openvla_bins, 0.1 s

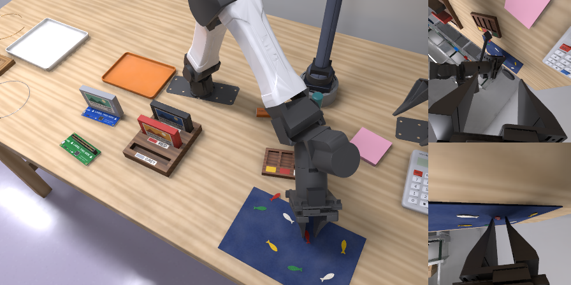R 189 178 716, 7 99 15, 100 -6 -8, 21. L 375 -30 680, -70 64 31, 68 73 4, 75. Camera 717, -10 -58 -81

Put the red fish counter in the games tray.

128 128 128 128 128 128 61 128 128 128 128 128 128 255
